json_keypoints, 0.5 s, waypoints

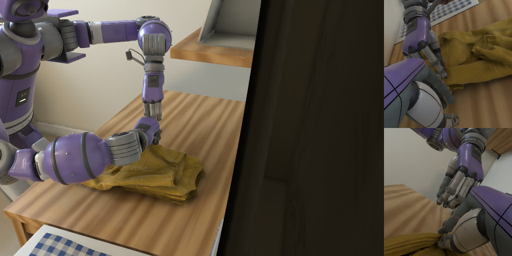R 528 6 85, -14 57 -81, -5 81 58, 0, tips 16 39 125, 22 53 127, 2 48 126, -12 47 122. L 489 94 123, -9 18 -98, -43 88 20, 17, tips 15 -31 124, 21 -63 125, 4 -63 126, -12 -63 122. Base. Camera 955 -708 592, -32 81 -49, 92 38 3
{"right": {"points": [545.4, -62.1, 182.0, 528.9, -2.1, 78.9, 527.8, 14.2, 90.5], "thumb": [16.3, 38.8, 125.1], "index": [21.9, 53.2, 126.5], "middle": [1.8, 48.4, 126.1], "ring": [-12.4, 46.7, 121.6]}, "left": {"points": [499.7, 71.9, 240.2, 480.9, 109.6, 126.3, 496.8, 77.5, 119.0], "thumb": [14.9, -31.2, 124.5], "index": [21.2, -62.5, 125.5], "middle": [3.9, -63.1, 125.6], "ring": [-12.4, -63.5, 121.8]}, "base": [0.0, 0.0, 0.000]}

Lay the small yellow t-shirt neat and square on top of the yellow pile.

{"right": {"points": [539.7, -36.9, 185.2, 523.2, 23.1, 82.1, 522.1, 39.4, 93.7], "thumb": [20.0, 79.1, 102.6], "index": [18.0, 27.0, 113.2], "middle": [5.8, 35.9, 118.8], "ring": [-12.0, 46.7, 121.2]}, "left": {"points": [499.5, 72.3, 240.4, 480.9, 109.8, 126.5, 496.7, 77.9, 119.2], "thumb": [15.0, -31.0, 124.5], "index": [21.4, -62.3, 125.9], "ring": [-12.4, -63.4, 121.8]}}
